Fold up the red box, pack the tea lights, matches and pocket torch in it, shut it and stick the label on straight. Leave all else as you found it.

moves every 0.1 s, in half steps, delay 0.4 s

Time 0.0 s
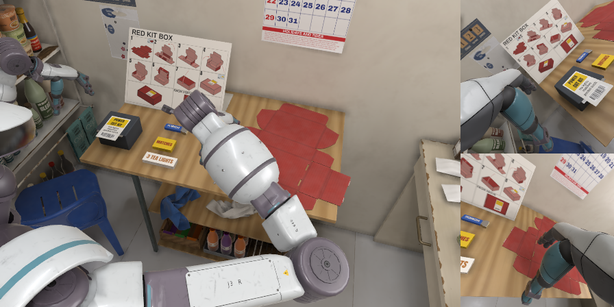C547 R491688435500600500555500583119t521486652i530630654m506630655e544671326 L363690487501600500445500417119t521513652i530370654m506370654e272709424

hold
B500499501
B498496502
B497492504
B495487507
B494483510
B492479512
B491476513
B490473515
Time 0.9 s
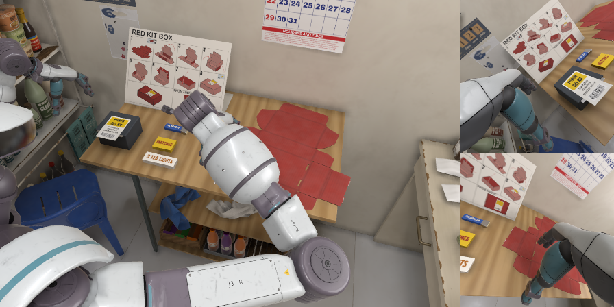C547 R491688434501600500554500584119t521486652i530630654m506630655e545671325 L363690485501600500446500416119t521513652i530370654m506370654e273709420

B489470517
B488467519
B487465520
B486463520
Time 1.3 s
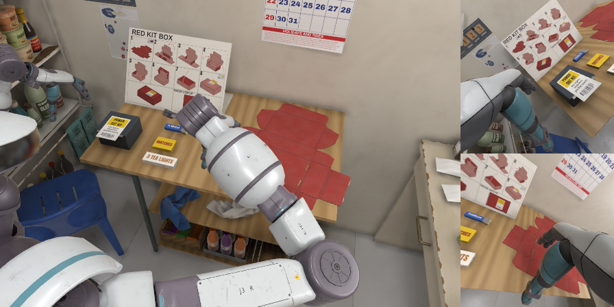C547 R493688430500600500551500586119t521486652i530630654m506630655e551671323 L362690476501600500449500414119t521513652i530370654m506370654e275709408

B486462521
B486460522
B486460523
B485460522
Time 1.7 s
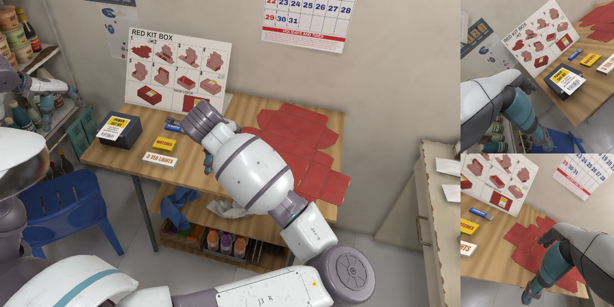C547 R494688425500600500546500589119t521486652i530630654m506630655e559671321 L362690464501600500453500412119t521513652i530370654m506370654e278709389

B485461522
B486461522
B487463521
B487465520
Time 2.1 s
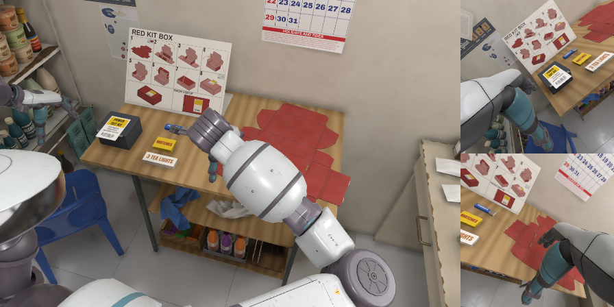C547 R498688417500600500540500592119t521486652i530630654m506630655e568671318 L362690447501600500460501408119t521513652i530370654m506370654e284709369

B488467518
B489469517
B490472516
B491475514
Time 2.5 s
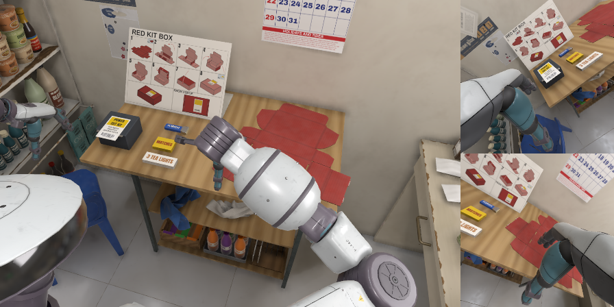C547 R501688411500600500534500594119t521486652i530630654m506630655e577671317 L364690432501600500465501406119t521513652i530370654m506370654e290709350

B492479512
B493483509
B495487507
B496491505
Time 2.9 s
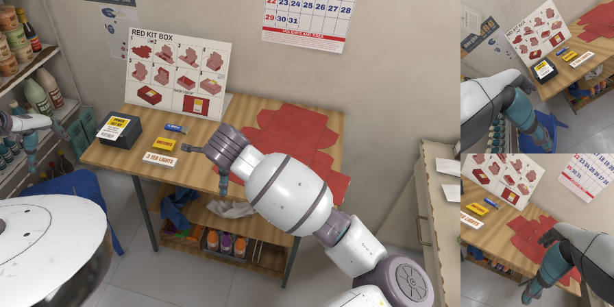C547 R503688406500600500530500595119t521486652i530630654m506630655e584671316 L366689422501600500470501405119t521513652i530370654m506370654e296709335

B498495503
hold
hold
hold
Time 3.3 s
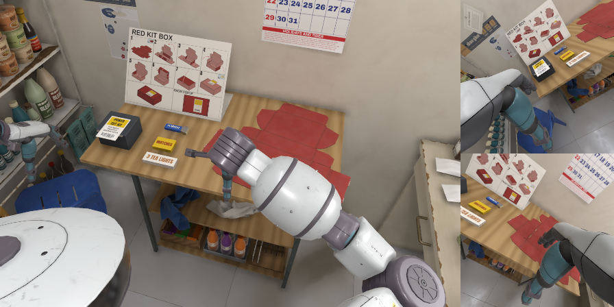C547 R505688404500600500528500596119t521486652i530630654m506630655e588671316 L367689416501600500472501404119t521513652i530370654m506370654e299709328

hold
hold
R500502500
R500512500e486550506 L500512500e480490491
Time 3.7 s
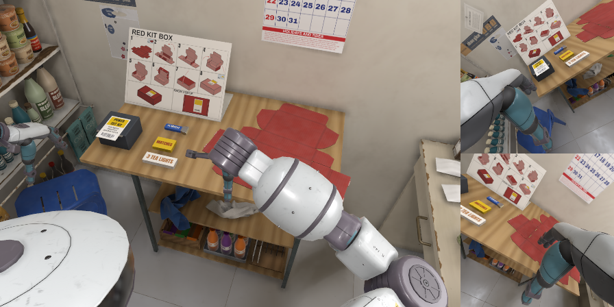C547 R505688404500600500527500596119t521486652i530630654m506630655e588671316 L367690416501600500472500404119t521513652i530370654m506370654e299709328

R500530500e469604511 L500530500e461484484
R498548499e459636512 L500548500e458490480
R499552502e458632512 L499552502e463498480
R499552502e455624512 L500550500e466500482
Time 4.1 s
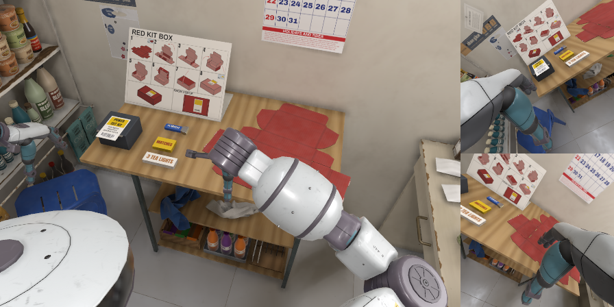C547 R505689404500600500528499596119t521486652i530630654m506630655e587674316 L367690416501600500472501404119t521513652i530370654m506370654e298708327

R500542500e456614515 L500540500e471498487
R500526500e454596519 L500526500e474492493
R500508500e460564515 L500508500e480484494
Re477528508 Le488486496
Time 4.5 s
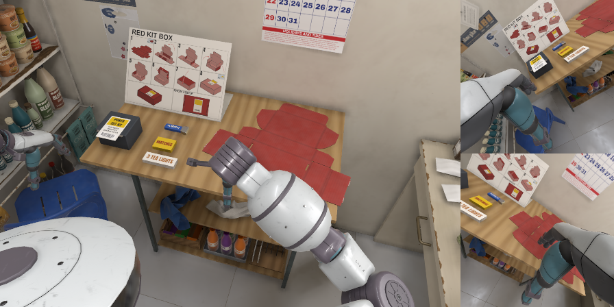C547 R505699404500600500527500596119t521486652i530630654m506630655e579702318 L367700416500600500472500404119t521513652i530370654m506370654e290707323

hold
hold
hold
Lt502499500i500499500
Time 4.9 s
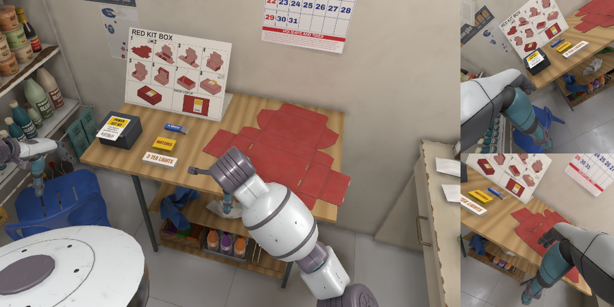C547 R505703404500600500527500596119t521486652i530630654m506630655e571716321 L367704416501600500472500404119t521513652i530370654m506370654e285704322

Lt529482503i501488495m500494499
Lt564446493i503477488m500479496
Lt570411469i506461474m500463488
Lt535394447i506464471m501454477
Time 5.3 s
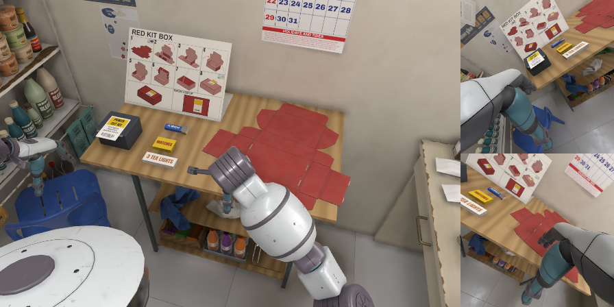C547 R505703404500600500527500596119t521486652i530630654m506630655e571716321 L367704416501600500472500404119t524512652i530370653m506370654e285704322

Lt488410447i505473475m501466478
Lt472447468i502488488m500481485
Lt484481488i501495494m500493493
Lt490494499i501496496m500497497
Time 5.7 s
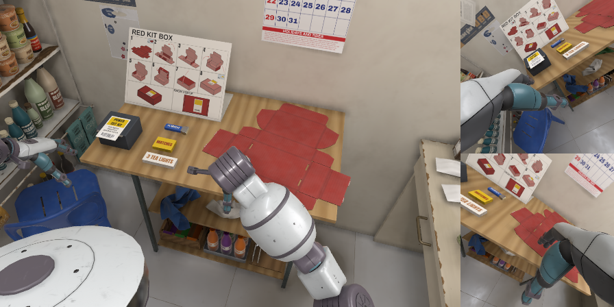C547 R505703404500600500527500596119t521486652i530630654m506630655e571716321 L367704416501600500472500404072t602425624i535336633m506330642e285704322

Rt502501500i500501500 Lt495498500i501496495
Rt530519503i501512495m500506499 Lt498499499i501497496
Rt564554493i503523488m500521496 Lt499499499
Rt570588469i506539474m500537488 Lt499499500i500501501
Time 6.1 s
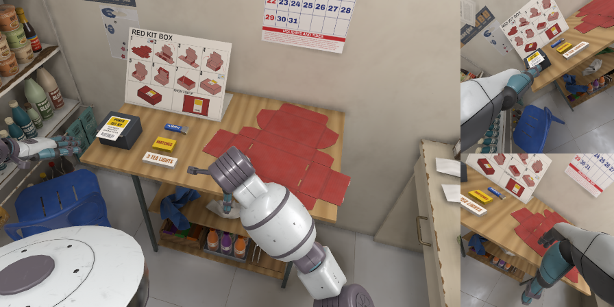C547 R505703404500600500527500596119t521486652i530630654m506630655e571716321 L367704416501600500472500404036t576374593i537324621m506311626e285704322

Rt535606447i506536471m501546477
Rt488590447i505527475m501530482
Rt471553469i502512487m500516488 Lt500500499
Rt480520489m500508492 Lt499499500
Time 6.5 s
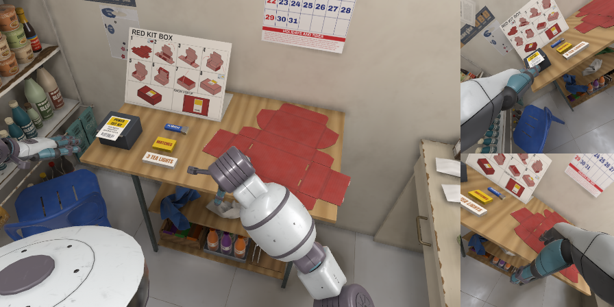C547 R505703404500600500527500596095t586537645i533651643m506653650e571716321 L367704416501600500472500404036t574373592i538322619m506311626e285704322

Rt490506498i501504495m500506494 Li500500499
R504500500t496502499i501504495 L505500503t499500500i499500500
R518500500497498501500t499501499e519482490 L523498508497502501500t499500500
R529500502495496502500t500500499e536466483 L540498514495504504500
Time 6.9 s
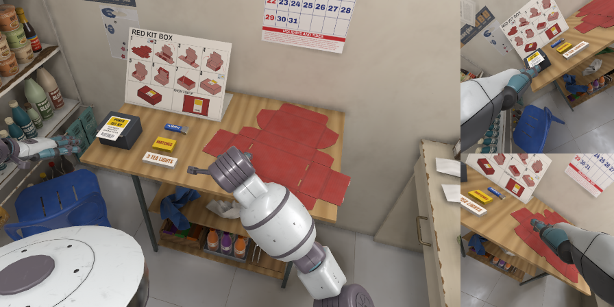C547 R505703404500600500527500596034t577626593i537673625m506686630e571716321 L367704416501600500472500404036t575373591i538323620m506311626e285704322

R538498502493496501500t499501500e543460480 L547496518495506504500e488422544
R538500502493496501500e539462478 L545498517495504502500i501500500e494432545
R533498502495496502500e537462477 L541496517495504502500e505452546
R531500501495494502500e535464478 L539498516495504502500e521490550
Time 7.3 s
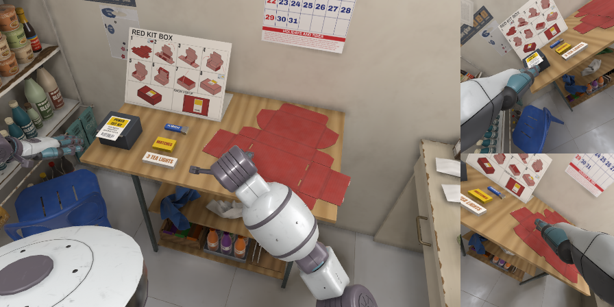C547 R508703404500600498526502597034t574628592i537674624m506690626e575712319 L371704417499600498471498404035t573372592i537322619m506311626e285699326

R533498502496494500500e534464479 L541498517495504502500e534518552
R533498502496496500500e531464480 L543500516495504502500
R539498503493496501500i500504495e527468478 L552498521494506503500
R550498504490494502500e524478476 L567498527491508504500
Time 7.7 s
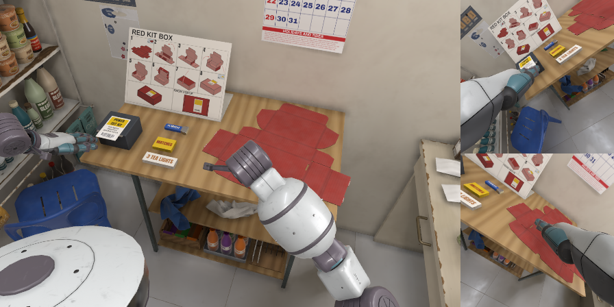C547 R515703404500600493523506597033t573628592i537674624m506690626e583704315 L380703421497600494468493406035t573372592i538323619m506311626e286689336

R560498507489492503500e523482474 L581496531490508506500
R569500507487492502500i501503496e519484476 L592496535490508506500
R573496507488492501500i500502497 L596494537489510508500e599510595
R571496506488490501500i500503496 L596494537487510507500e580474588
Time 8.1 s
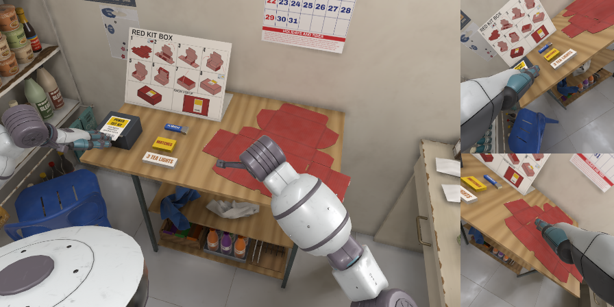C547 R525702405501599487518513598034t573628592i537676622m506690626e588698311 L393703425494599488464486408035t573372592i538323619m506311626e298697351

R569498507488490501500 L595494539488510505500e572452579
R568498509488490501500 L594494541490510506500e568444572
R570498510488492501500i501503496 L595496539490510506500e573446568
R572498509488492501500i501502497 L595496539488508505500e580450563
